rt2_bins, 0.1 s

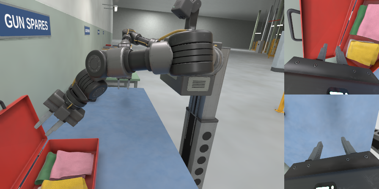R 360 -329 972, 0 0 -100, -100 4 0, 61. L 684 407 1056, 70 -1 -71, -71 2 -70, 28. Base. Camera 501 938 1351, -21 -92 -32, -98 20 7

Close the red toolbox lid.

0 128 128 128 128 128 128 113 136 126 137 128 117 128 190 128 128 128
